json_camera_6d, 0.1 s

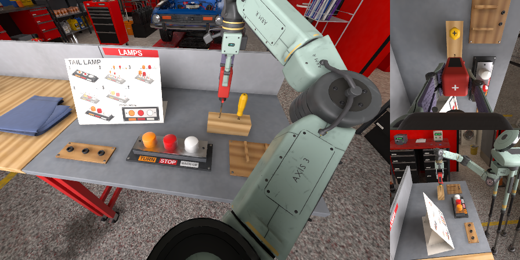R 111 -191 545, 0 71 70, -13 70 -70, 41. Base. Head 8 45. Camera 510, 0 -71 -71
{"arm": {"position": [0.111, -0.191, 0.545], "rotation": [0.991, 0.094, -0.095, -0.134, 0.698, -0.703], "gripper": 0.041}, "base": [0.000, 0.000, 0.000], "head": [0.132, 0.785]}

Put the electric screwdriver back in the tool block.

{"arm": {"position": [0.110, -0.183, 0.554], "rotation": [0.991, 0.094, -0.095, -0.134, 0.698, -0.704], "gripper": 0.025}, "base": [0.000, 0.000, 0.000], "head": [0.133, 0.785]}
